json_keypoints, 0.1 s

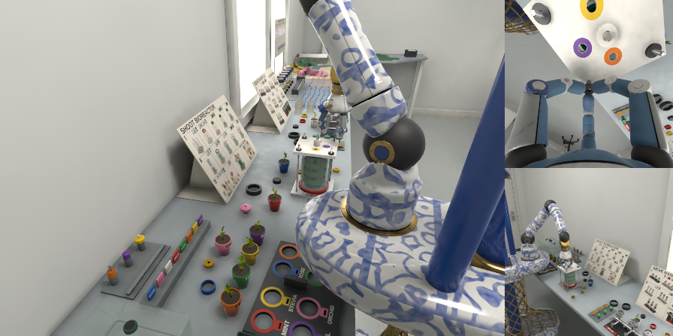R 245 -370 199, 1 1 -100, 62 -79 0, 13, tips 0 -14 132, 13 6 132, -13 7 133. Base. Camera 60 607 602, 40 -78 -48, -89 -45 -2
{"arm": {"points": [243.9, -370.4, 318.9, 234.8, -356.8, 198.9, 255.0, -382.5, 198.9], "thumb": [0.0, -14.3, 131.8], "index": [12.8, 6.4, 132.4], "middle": [-12.8, 6.5, 132.6]}, "base": [0.0, 0.0, 0.000]}

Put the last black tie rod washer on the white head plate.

{"arm": {"points": [243.9, -371.5, 316.8, 238.7, -362.9, 196.8, 251.1, -378.6, 196.8], "thumb": [0.0, -9.4, 128.5], "index": [7.7, 3.0, 128.9], "middle": [-6.9, 3.0, 128.9]}}
